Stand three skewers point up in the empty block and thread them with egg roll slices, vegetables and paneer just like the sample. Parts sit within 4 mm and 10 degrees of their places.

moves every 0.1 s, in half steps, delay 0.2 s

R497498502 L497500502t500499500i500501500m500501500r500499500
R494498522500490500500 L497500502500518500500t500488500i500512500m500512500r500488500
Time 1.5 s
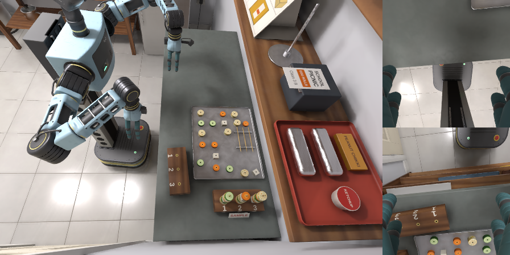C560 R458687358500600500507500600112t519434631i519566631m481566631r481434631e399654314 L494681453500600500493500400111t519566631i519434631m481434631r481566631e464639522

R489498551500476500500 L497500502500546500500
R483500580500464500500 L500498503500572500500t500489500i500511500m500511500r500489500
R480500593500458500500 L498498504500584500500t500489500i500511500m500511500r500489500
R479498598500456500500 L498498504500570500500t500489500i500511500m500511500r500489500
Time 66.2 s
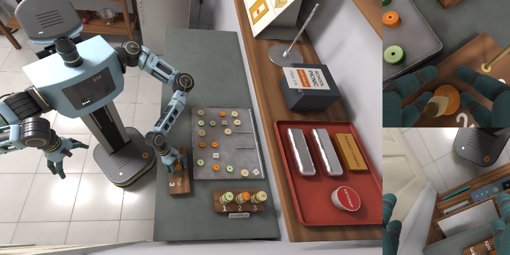C560 R401686315500600500541500591112t519434631i519566631m481566631r481434631e327639298 L507738325555577467448500414021t519519630i519482630m481476631r481524631e506685414

Lm500489500
Li500494500
hold
hold
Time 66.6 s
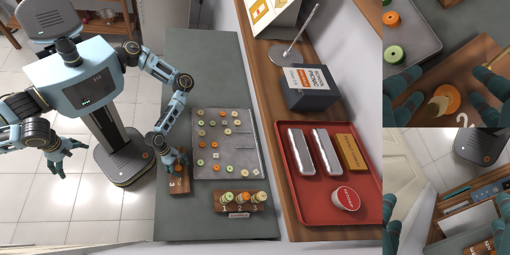C560 R401686315500600500541500591112t519434631i519566631m481566631r481434631e327639298 L507738325555577467448500414060t519539631i519463631m481462631r481538631e506685414

L501492502
L501480502
L503448500
L504412499
L509380496
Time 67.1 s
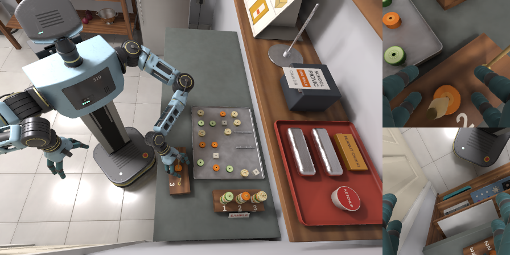C560 R401686315500600500541500591112t519434631i519566631m481566631r481434631e327639298 L507737325555577467448500414063t519540631i519460631m481460631r481540631e506684414

L512366493
L519362496
L526364501
L548388527500496500500
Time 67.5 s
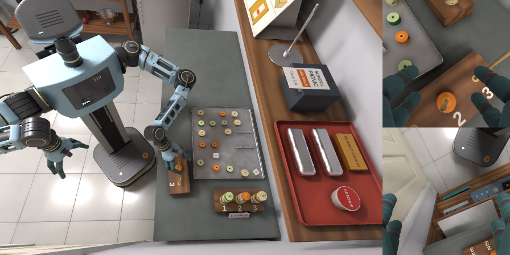C560 R401686316500600500541500591112t519434631i519566631m481566631r481434631e327639298 L509720324555577467448500414063t519540631i519460631m481460631r481540631e508677414

L571418554499490498500
L592454578499480498500
L600478592500472500500
L602494598502466499500
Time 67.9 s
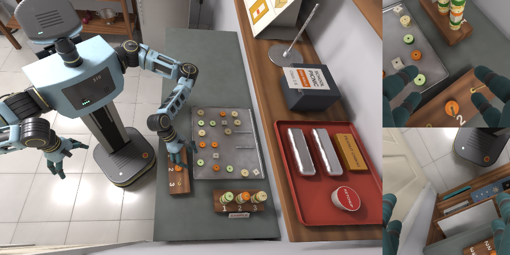C560 R401687315500600501541500591112t519434631i519566631m481566631r481434631e327639298 L516700327555577468450500414063t519540631i519460631m481460631r481540631e511669417

L602498598502462499500
L600502600502458499500
L599504598500456500500
L600510600500454500500
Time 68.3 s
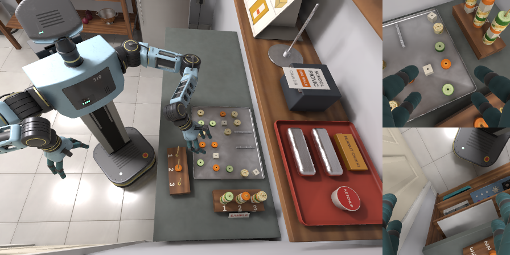C560 R401686316500600500541500591112t519434631i519566631m481566631r481434631e327639298 L533697343560577478466500406063t519540631i519460631m481460631r481540631e513668430

L599518598500454500500
L598528596502454499500
L594538594502452499500
L590550592502452499500
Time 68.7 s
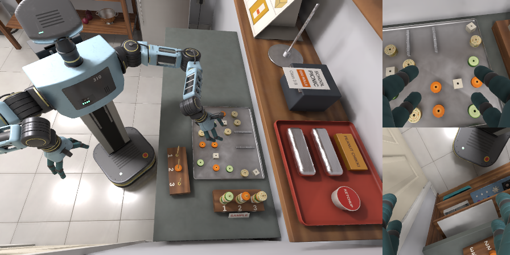C560 R401686316500600500541500591112t519434631i519566631m481566631r481434631e327639298 L550699360564577494491500400063t519540631i519460631m481460631r481540631e513668439

L588560589500452497500
L584570584500454497500
L580580582499454498500
L576586578500456500500
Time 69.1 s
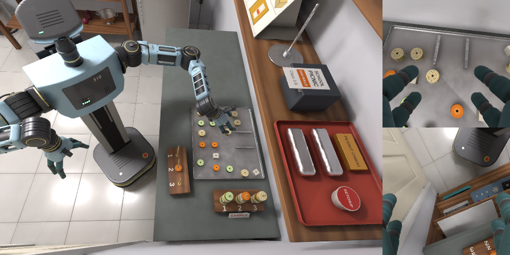C560 R401686316500600500541500591112t519434631i519566631m481566631r481434631e327639298 L566707376563577512519500402063t519540631i519460631m481460631r481540631e513669443

L575592576500456500500
L573594573502458499500
L570594572500462497500
L565588566500466497500
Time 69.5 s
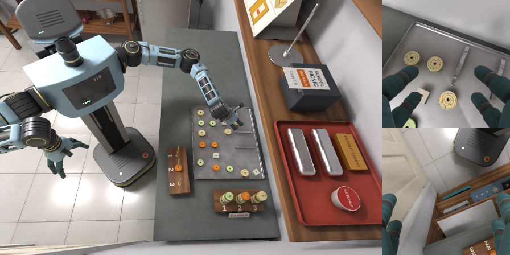C560 R401686316500600500541500591112t519434631i519566631m481566631r481434631e327639298 L580721390557577528544500410063t519540631i519460631m481460631r481540631e512673442

L556578558499472498500
L537554539499482498500
hold
hold
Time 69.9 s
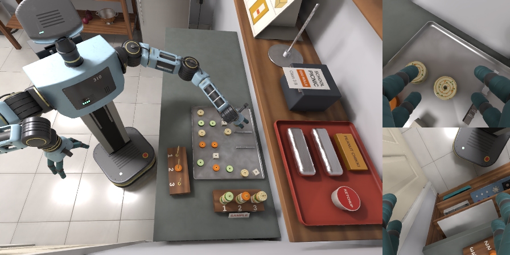C560 R401686316500600500541500591112t519434631i519566631m481566631r481434631e327639298 L592736402550577540563500422063t519540631i519460631m481460631r481540631e511678433

hold
hold
hold
hold
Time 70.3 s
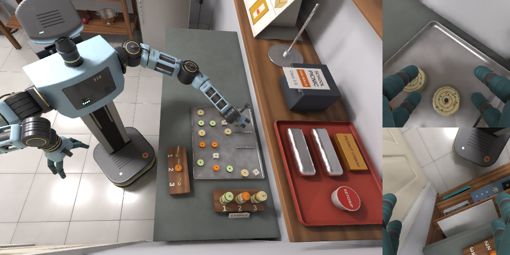C560 R401686316500600500541500591112t519434631i519566631m481566631r481434631e327639298 L594740405549577542565500424063t519540631i519460631m481460631r481540631e511680430

hold
L497498500
L494498499
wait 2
L498498501
hold
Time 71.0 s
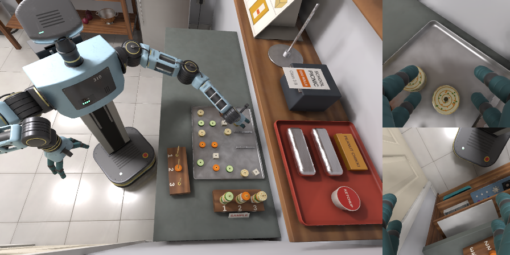C560 R401686316500600500541500591112t519434631i519566631m481566631r481434631e327639298 L594740404549577542565500424063t519540631i519460631m481460631r481540631e511680430

hold
L497522500t500489500i500510500m500510500r500490500
L497544500t500488500i500512500m500512500r500488500
L496544501t500488500i500512500m500512500r500488500
Lt500489500i500512500m500512500r500488500
Lt500497500i500505499m500505499r500495499
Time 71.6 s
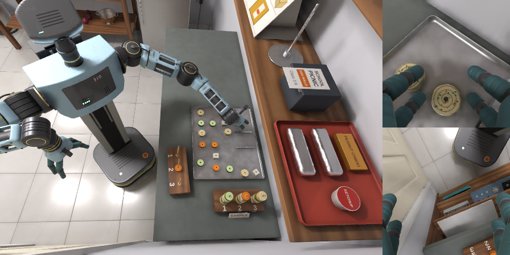C560 R401686316500600500541500591112t519434631i519566631m481566631r481434631e327639298 L594745404549577542565500424046t519530631i519468631m481468631r481532631e510681429

Lt500497500i500506499m500506499r500494499
hold
L498498501t500498499
Lm500504499
hold
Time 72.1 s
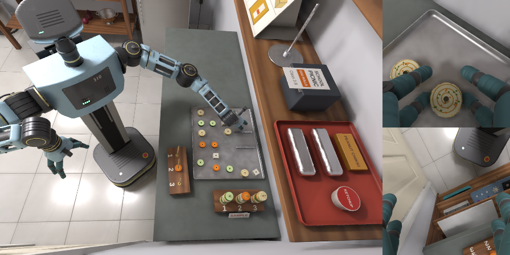C560 R401686316500600500541500591112t519434631i519566631m481566631r481434631e327639298 L594746404549577542565500424030t519524631i519477631m481474631r481526631e510682428

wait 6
L498470501
L493440498500502500500
L476412488500510500500
L450402477500520500500
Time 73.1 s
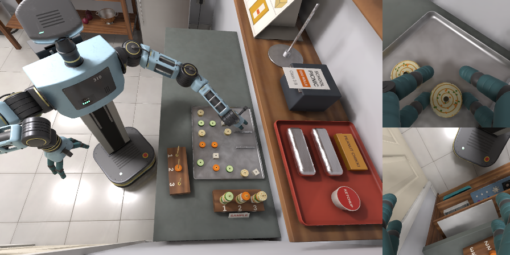C560 R401686316500600500541500591112t519434631i519566631m481566631r481434631e327639298 L594744404549577542565500424028t519522630i519478631m481474631r481526631e510682428

L425408464500526500500
L405420454500530500500
L395436447501532502500
L388446442501534502500
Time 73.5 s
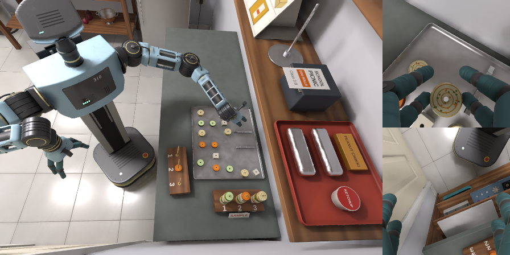C560 R401686316500600500541500591112t519434631i519566631m481566631r481434631e327639298 L586729399554576536556499417028t519522630i519478631m481474631r481526631e512676440

L387454440501536502500
L384458440501538502500
L384460440501538502500
L384462440501540502500
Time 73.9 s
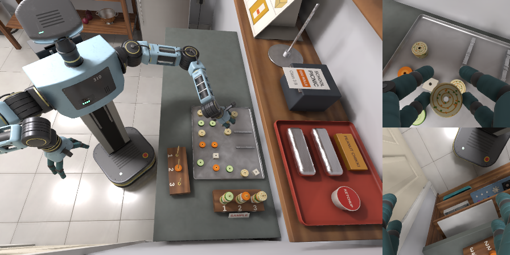C560 R401686316500600500541500591112t519434631i519566631m481566631r481434631e327639298 L568720389560576524538500407028t519522630i519478631m481474631r481526631e512673448

L385462437500540503500e504488495
L383464438500540503500
L383462438500540500500
L384464440501540502500
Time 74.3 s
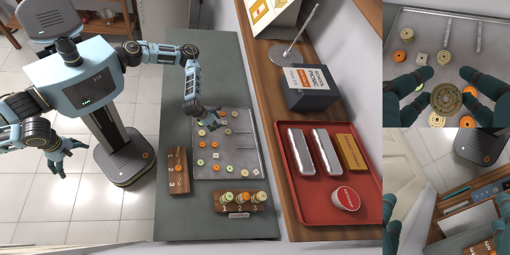C560 R401686316500600500541500591112t519434631i519566631m481566631r481434631e327639298 L549714378564576510516500401028t519522630i519478631m481474631r481526631e511672449

L386466439501538502500
L385468437501538502500
L383470438498536501500
L382472437498536501500e505488434
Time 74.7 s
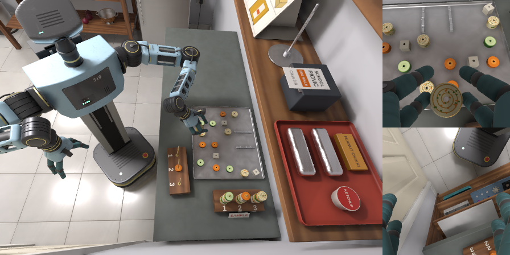C560 R401686316500600500541500591112t519434631i519566631m481566631r481434631e327639298 L530708368565576496493500400028t519522630i519478631m481474631r481526631e512671445

L380476438498534501500e503474425
L383480438500532500500e499450413
L391486445501528502500e495444414
L407492453501522502500e492446423
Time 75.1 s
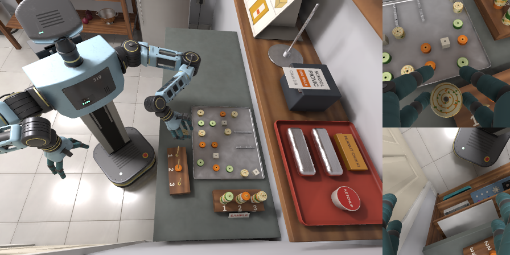C560 R401686316500600500541500591112t519434631i519566631m481566631r481434631e327639298 L510703356562576482473500404028t519522630i519478631m481474631r481526631e513669434

L437496470501514502500e491462449
hold
hold
L498498501498502501500
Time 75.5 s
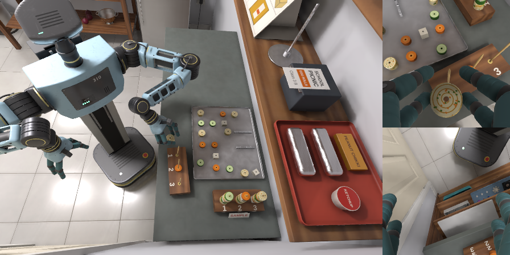C560 R401686315500600500541500591112t519434631i519566631m481566631r481434631e327639298 L496702348560576476461501408028t519522630i519478631m481474631r481526631e512661421

hold
hold
hold
hold
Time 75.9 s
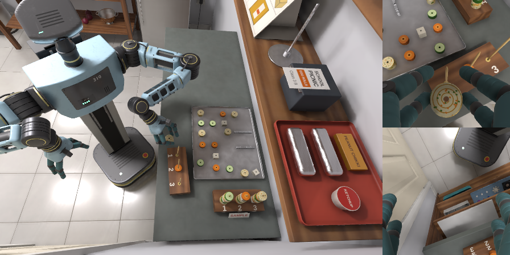C560 R401686316500600500541500591112t519434631i519566631m481566631r481434631e327639298 L495702348559576475460500408028t519522630i519478631m481474631r481526631e512660420

L500500503
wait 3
L535500486
L567500472
L575500470
L557502479
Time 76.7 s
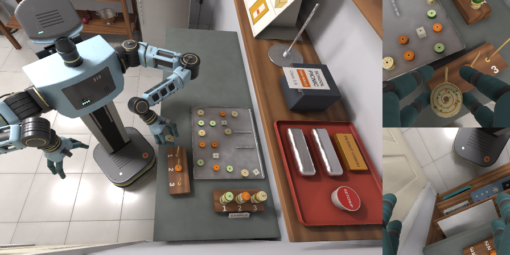C560 R401686316500600500541500591112t519434631i519566631m481566631r481434631e327639298 L496702347559577474460500408028t519522630i519478631m481474631r481526631e512660421

L530506490
L510512497
L501522502
L497538502
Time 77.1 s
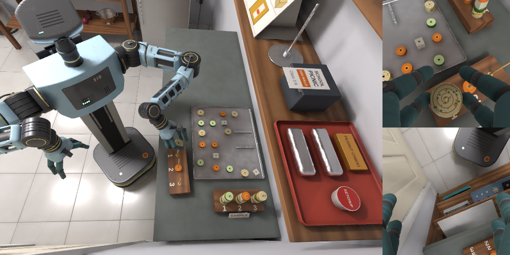C560 R401686315500600500541500591112t519434631i519566631m481566631r481434631e327639298 L507703343559577475461500408028t519522630i519478631m481474631r481526631e513660423

L494562505
L492586506
L489602508
L489608508
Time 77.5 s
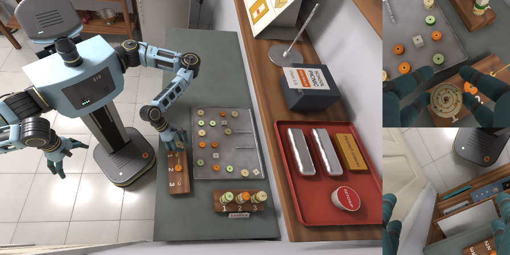C560 R401686316500600500541500591112t519434631i519566631m481566631r481434631e327639298 L507708343559577475461500408028t519522630i519478631m481474631r481526631e513663423

L490608507
L494604505
L498580504
L500550503
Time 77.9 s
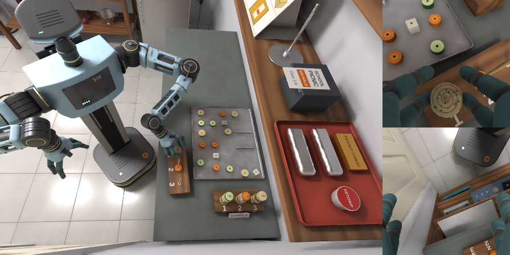C560 R401686316500600500541500591112t519434631i519566631m481566631r481434631e327639298 L505726344559576475461500408028t519522630i519478631m481474631r481526631e512671422

L500522503
hold
hold
hold
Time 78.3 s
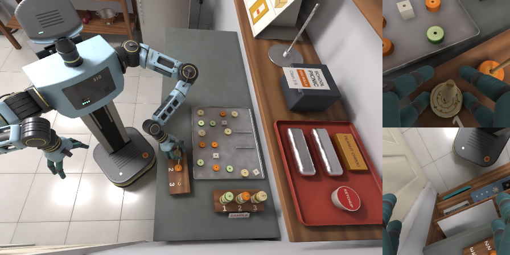C560 R401686315500600500541500591112t519434631i519566631m481566631r481434631e327639298 L505737344559576475461500408028t519522630i519478631m481474631r481526631e511675421

hold
hold
hold
L501498504
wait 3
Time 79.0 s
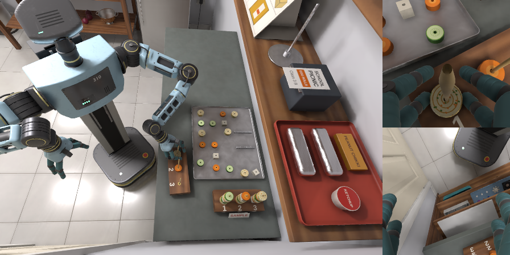C560 R401686315500600500541500591112t519434631i519566631m481566631r481434631e327639298 L505737344559577475460500408028t519522630i519478631m481474631r481526631e511675421

hold
hold
hold
hold
